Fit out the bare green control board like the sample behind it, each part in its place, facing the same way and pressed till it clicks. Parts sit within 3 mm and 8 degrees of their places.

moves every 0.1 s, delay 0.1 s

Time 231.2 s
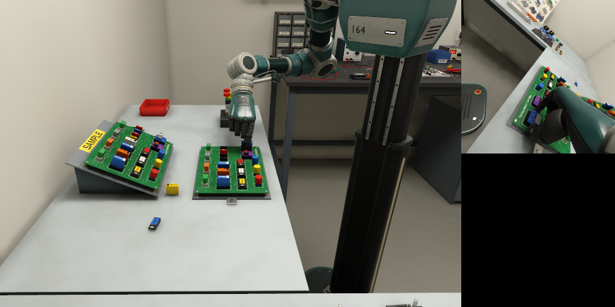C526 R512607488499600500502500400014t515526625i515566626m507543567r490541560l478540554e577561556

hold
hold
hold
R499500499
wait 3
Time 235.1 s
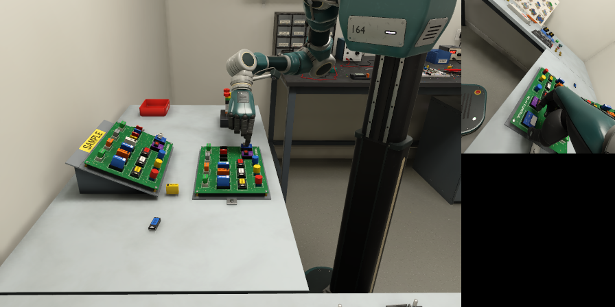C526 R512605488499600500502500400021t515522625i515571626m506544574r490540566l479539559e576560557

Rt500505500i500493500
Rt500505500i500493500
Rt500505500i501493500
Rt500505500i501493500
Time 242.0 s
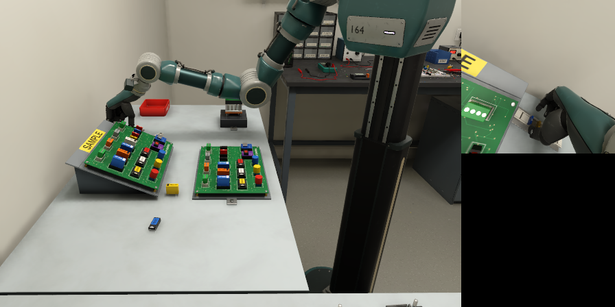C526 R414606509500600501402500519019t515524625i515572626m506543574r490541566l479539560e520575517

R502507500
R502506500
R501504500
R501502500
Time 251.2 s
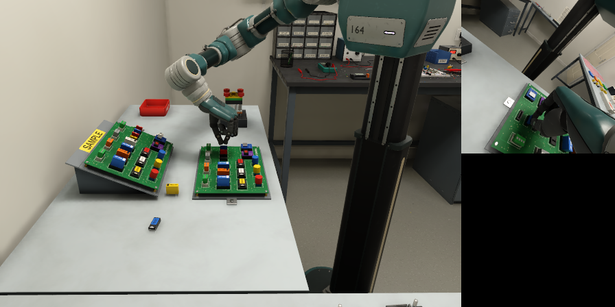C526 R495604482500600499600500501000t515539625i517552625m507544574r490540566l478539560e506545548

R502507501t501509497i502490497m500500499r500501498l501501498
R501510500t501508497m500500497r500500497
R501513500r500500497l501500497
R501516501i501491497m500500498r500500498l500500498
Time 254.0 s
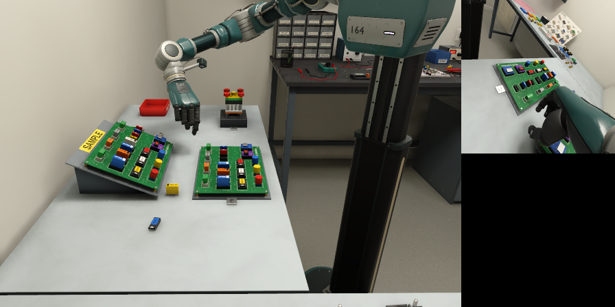C526 R469599495500600499544499410018t515524624i515570626m506544574r490540566l479539560e516533564

R473500514501535501500
R473500514500535501500
R473499514500535500500e512503505
R473500513500535500500e509500504
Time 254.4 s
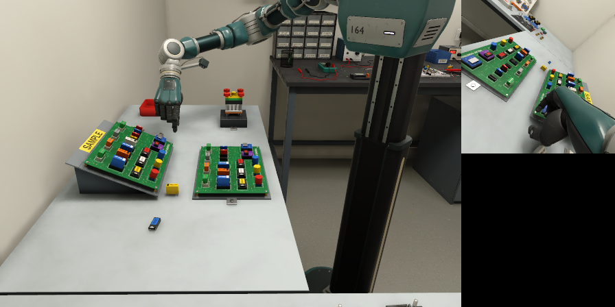C526 R457599501500600500496500400018t515524624i515570626m506544574r490540566l479539560e523536567

R473500513501535501500
R473500513501535501500
R473499513500535501500
R472499513500535500500
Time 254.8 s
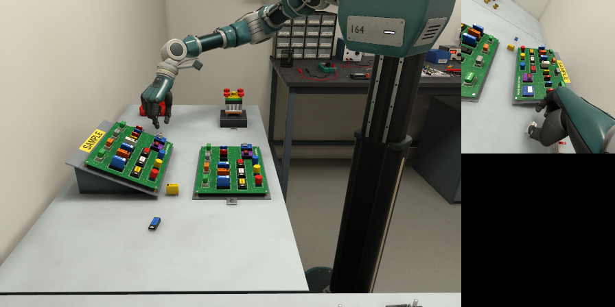C526 R445599507500600500448500414018t515524624i515570626m506544574r490540566l479539560e526535568

R472500513501536500500
R472500513501536500500
R473500513501535501500
R473499513500535501500
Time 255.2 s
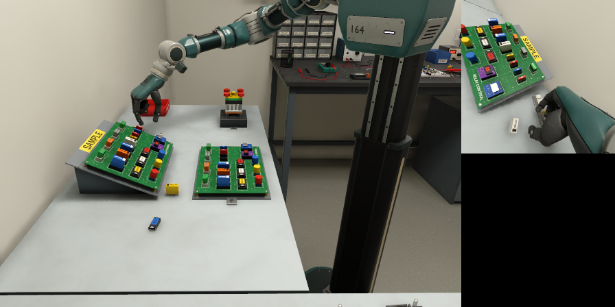C526 R433599513500600500413500450018t515524624i515570626m506544574r490540566l479539560e524536567

R473500513500536501500
R473502512501535500500
R476508510501531500500
R480513509501526500500
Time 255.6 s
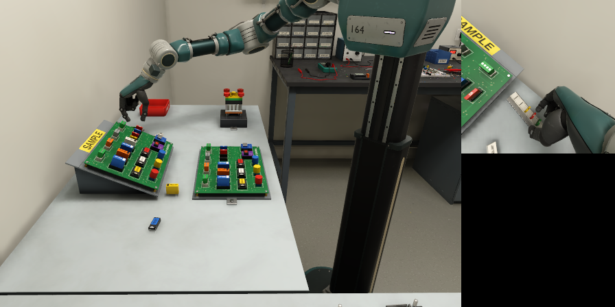C526 R421600519500600500400500497018t515524624i515570626m506544574r490540566l479539560e520542561

R488514506500517500500
R495512503500509500500
R500507501501504501500
hold
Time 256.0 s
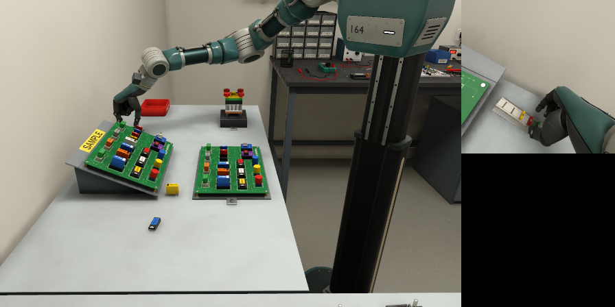C526 R416605521500600500402500518018t515524624i515570626m506544574r490540566l479539560e516548554

R501499500500500500500
hold
R501499500
R502500499
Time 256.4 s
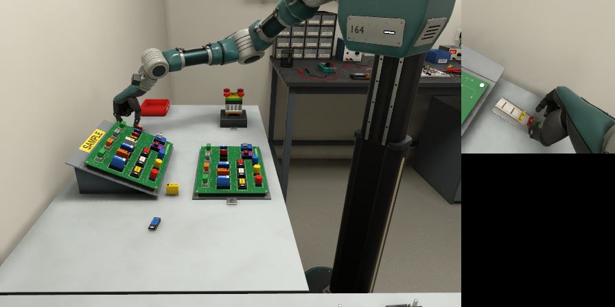C526 R416605521500600500402500519018t515524624i515570626m506544574r490540566l479539560e516549554

R503502499
R504505499
R503507500
R502508500
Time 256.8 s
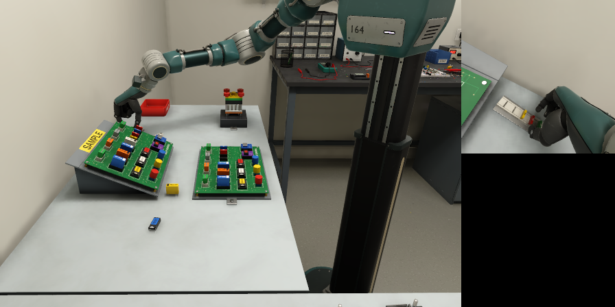C526 R417607521500600500402500519018t515524624i515570626m506544574r490540566l479539560e516550553

R501506500
R502503500
hold
R502500499
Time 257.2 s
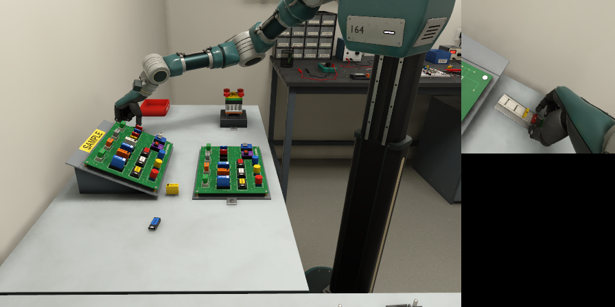C526 R417609521500600500402500519018t515524624i515570626m506544574r490540566l479539560e517551553

R501499499
hold
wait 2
Rt500505500i500493500
hold
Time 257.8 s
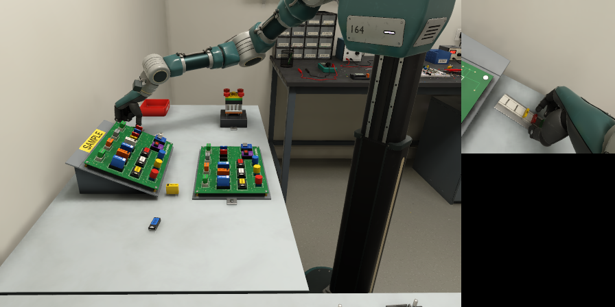C526 R417609521500600500402500519017t515524624i515569626m506544574r490540566l479539560e517551552

Rt501505500i501493499
Rt500504500i501493499
Rt500504500i501494500
Rt500500499i500499500
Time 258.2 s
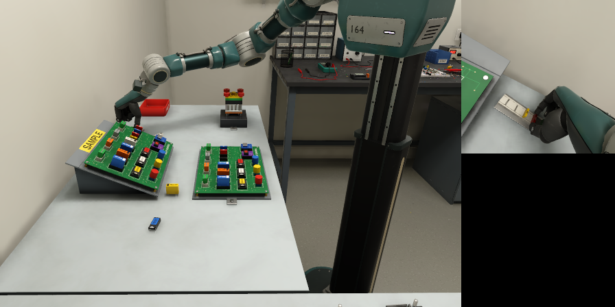C526 R417609521500600500402500519008t515529624i516561626m506544574r490540566l479539560e517551552

Rt501504499i501496498m500500499r500500499l500500499
Rt501509498i501492497m500500497r500500497l500500497
Rt501511497i501490496
Ri501491497m500500497r500500497l501500497
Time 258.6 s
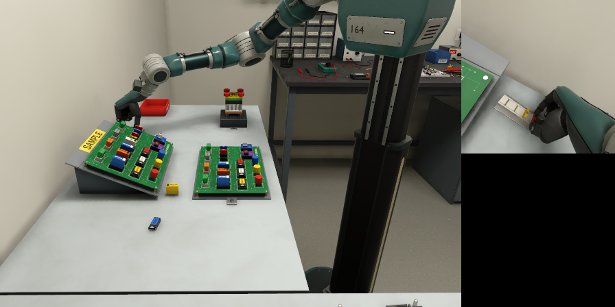C526 R417609521500600500402500519006t515530624i516560625m507544573r490540564l479539558e516551552

R502496500t501511497i502490497m500500497r500500497
R502491500m500500497r500500497l501501498
R502484500500498501500m500500497r500500497l500500498
R505477499500496500500
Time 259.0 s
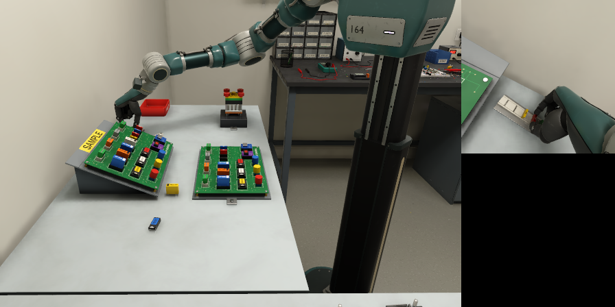C526 R417607521500600500402500519006t515531624i516560625m507544569r490540561l479540555e517550553

R510476497500489500500i501489497m500500497r500501497l500500498
R517479494500481500500
R524487491500473500500m500500497l500501498
R528493489500467500500
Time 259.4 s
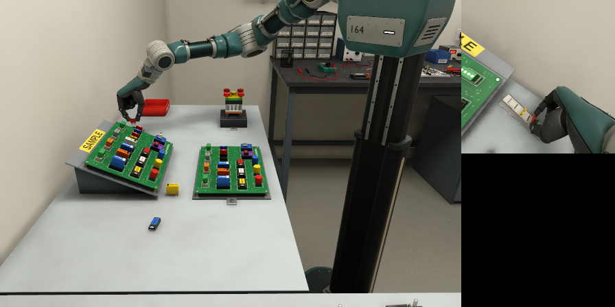C526 R421599519499600501400499499006t515531624i516560625m507544566r490541558l479540553e519545559

R530497488500464500500m500501498r499501499l500501499
R531499488499463500500
R531499488499464500500
R531499488499464500500m500500499r500502499l500501499
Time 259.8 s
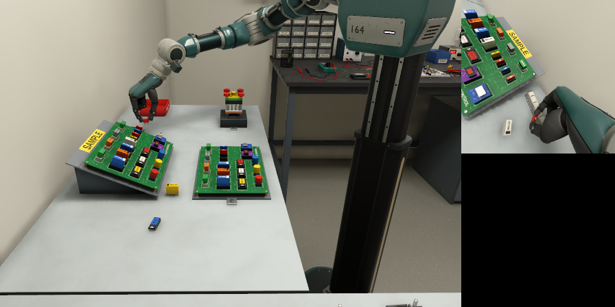C526 R433598514499600500413499451006t515531624i516560625m507545564r490542557l478541551e524536567

R531499488500463500500
R530500488500463499500
R530500487500463499500
R531500487499463499500
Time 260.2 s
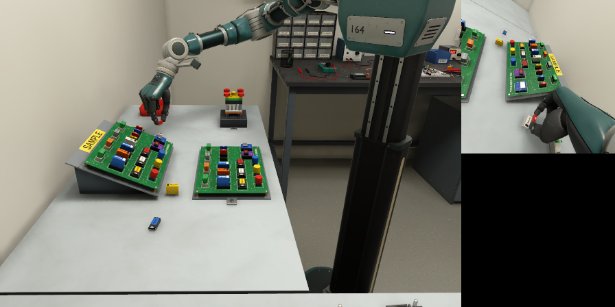C526 R445598509499600501448500414006t515531624i516560625m507545563r490543556l478542550e526533570

R531500487499463500500
R531500488500463500500
R531499487500463500500e486495496
R531499487500463499500
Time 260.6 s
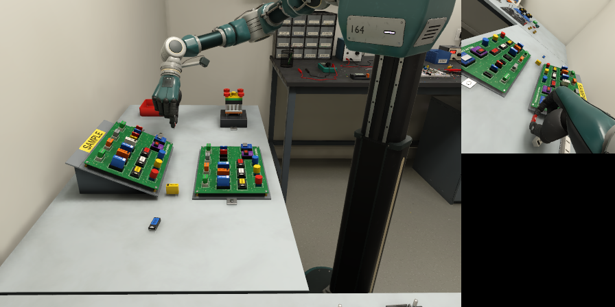C526 R458598504499600500498500400006t515531624i516560625m507545563r490543556l478542550e525534569

R531500488500463499500
R530500488500463500500
R531500488500463500500
R531499487500464500500e478489490
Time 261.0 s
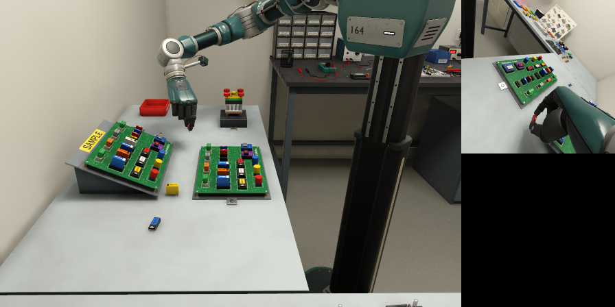C526 R470598499499600500549500413006t515531624i516560625m507545563r490543556l478542550e519531567

R531499488500464499500e478488490
R530499488500464500500
R530499488500464500500
R531500488500464500500
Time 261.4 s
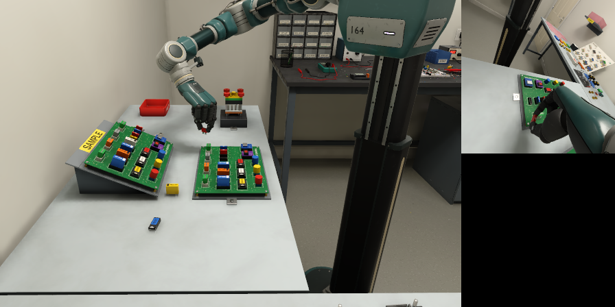C526 R482598494499600500585501448006t515531624i516560625m507545563r490543556l478542550e510527563

R529504488500466499500
R526510489500469500500
R520513492500477500500
R513514495500486500500
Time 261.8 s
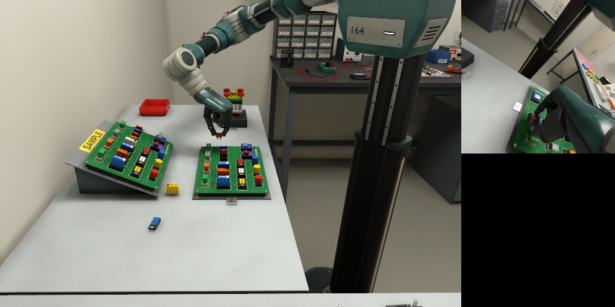C526 R493601489499600500600501492006t515531624i516560625m507545563r490543556l478542550e506534556

R507510498500494500500
R503505499500498500500
hold
hold
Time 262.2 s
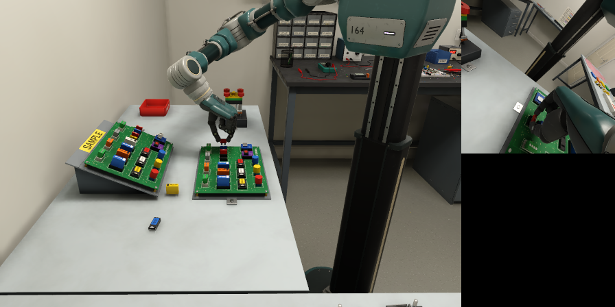C526 R495605489499600500600501501006t515531624i516560625m507545563r490543556l478542550e506539554

hold
R502500499500501500500
R503501499500502500500
R503502499
R502503500
R501504500
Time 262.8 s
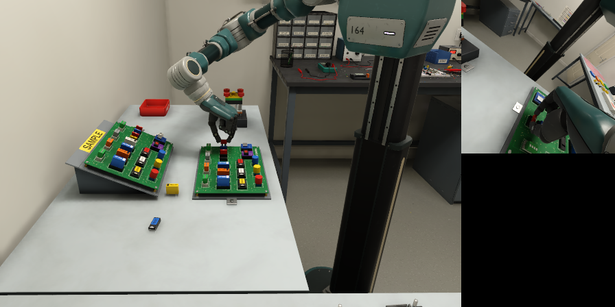C526 R495605488500600500600500499006t515531624i516560625m507545563r490543556l478542550e507539554

R501504500
hold
hold
hold
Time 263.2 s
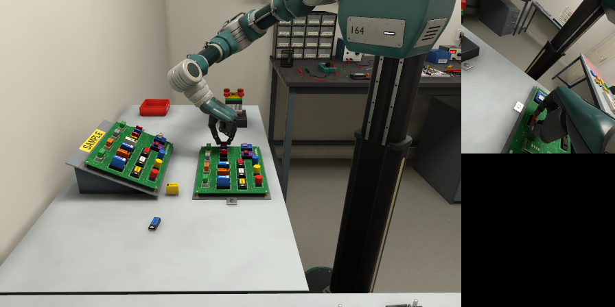C526 R495607488500600500600500499006t515531624i516560625m507545563r490543556l478542550e507540553

Rt500505499i501494498
Rt500501500i500499500
Rt500499500i500501500
Rt500499500i500502500
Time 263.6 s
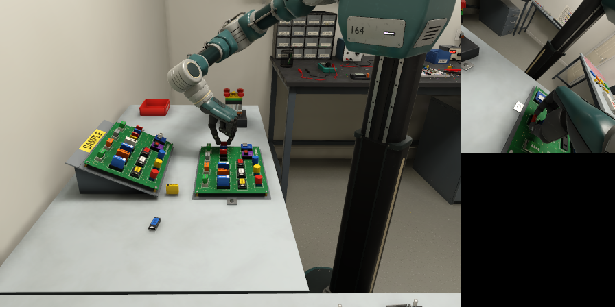C526 R495607488500600500600500499008t515530624i516560626m507545563r490543556l478542550e507540553

Rt500498500i500502500
Rt500497500i499503500
Ri499503500m500500501
Rt500499500i500504500m500500502r500500503l500499501
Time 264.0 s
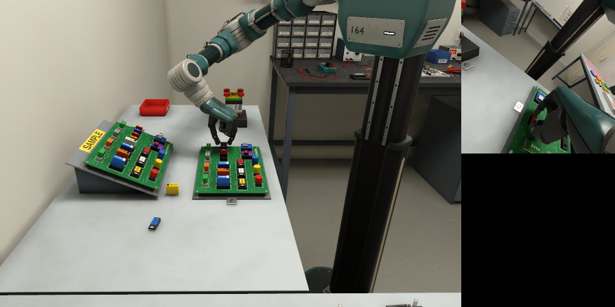C526 R495607488500600500600500499011t515528624i515563626m507545563r490543556l478542550e507540553

Rm500499507r500498506l501498505
Rm500499504r500496505l501497505
R501498500m499499507r500498505l501499505
R501495500m499500505r500501503l500499504
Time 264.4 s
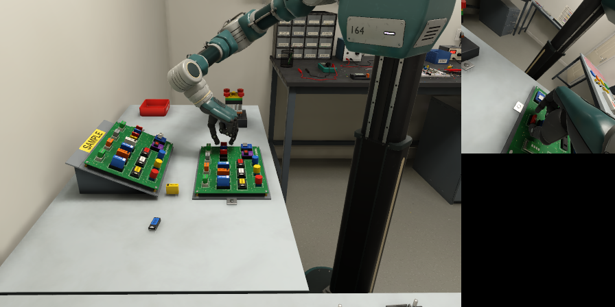C526 R495607488500600500600500499014t515526624i515567626m507544568r490541561l479540555e507540553

R501493500m500500505r500501503l500500503
R501491500r500500502
R501493500l501500501
R502496500r500499501
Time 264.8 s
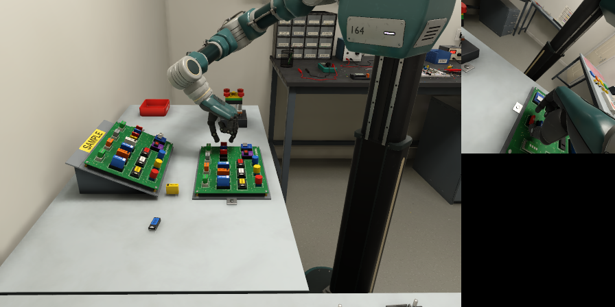C526 R495604488500600500600500499014t515526624i515568626m506543574r490541565l478539559e506539554

hold
hold
hold
Rt500505500i500494500
hold
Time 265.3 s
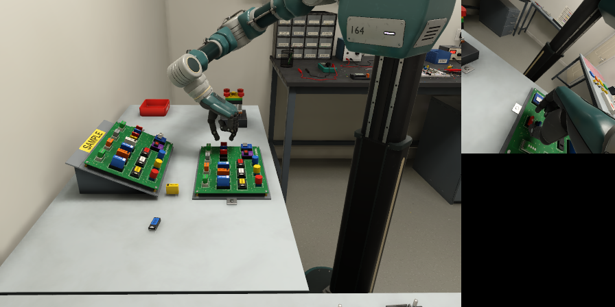C526 R495603489500600500600500499013t515527624i515567626m507543574r490540566l479539559e506538554

Rt500505500i500493500
Rt500504500i501493500
Rt500504500i501493500
Rt500504500i501493499
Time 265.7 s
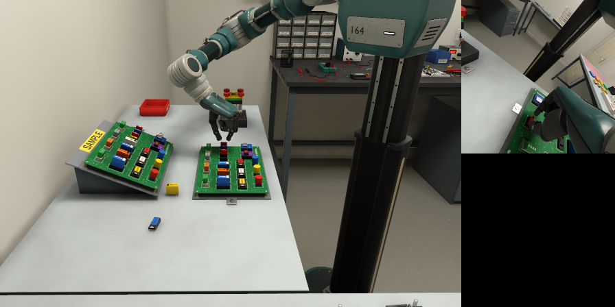C526 R495603489500600500600500499003t515533624i516558626m507543574r490540566l479539559e506538554

Rt500504500i501494499
Rt500504500
Rt500504500i500498500
Rt500505500
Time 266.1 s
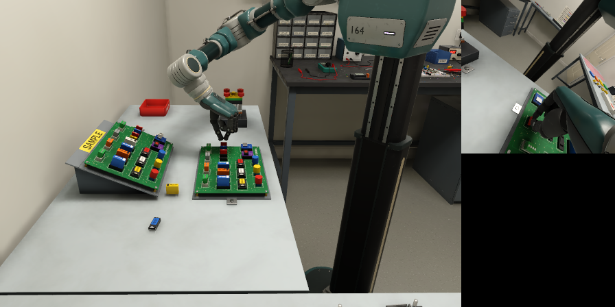C526 R495603488500600500600500499000t515538624i517552625m507543574r490540566l479539559e506538554

R501501499t500505500
R501503499t500507498i501492498
R501506499t501509497i502489497m500500497r500500497l500500497
R501507499t500504498i501494498
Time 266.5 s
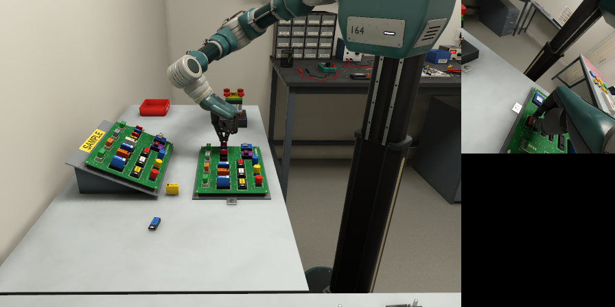C526 R495604488500600500600500499000t515540625i517551625m507543574r490540566l479539559e506539554

R502510500t501509497i502492497m500500497r500500497
R502513500t502519492i503480491m500500497r500501497l500501498
R501516500t503529486i505471485m500500497r500500497l501501498
R501518500m500500497r500500497l501501498
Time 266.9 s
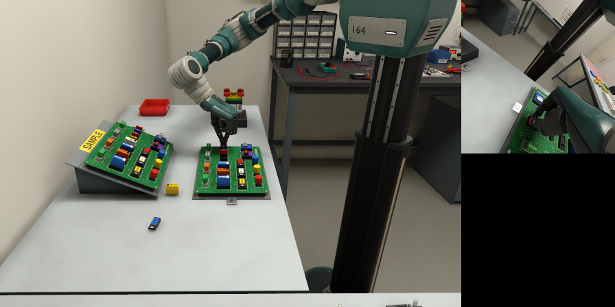C526 R495605488499600500600501499000t516541624i518550625m507544569r490540561l479540555e507539553

R502518500m500500497r500500497l500501498
R502518500t503522491i504478490m500500497l500500498
R502516500t502520492i503480491r500501498l500501498
R502511499t502515495i502486494m500501499l500501499
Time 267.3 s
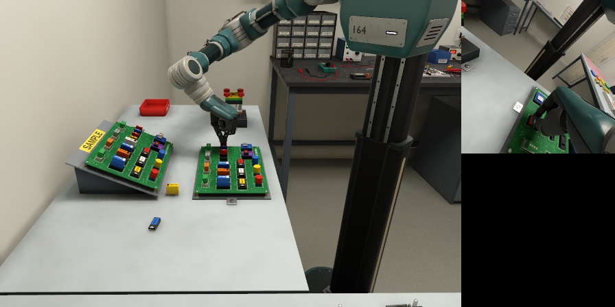C526 R495605488498600500600502499000t514542624i517550625m507544566r490540558l479540553e506539553

R502507499t502511497i502490496m500501501r500501501l500500501
R502503500t502521492i502480491
R502502500t503528487i503472485m500500499r499501500l501500500
Rt504526488i504473486r499501498l500501499
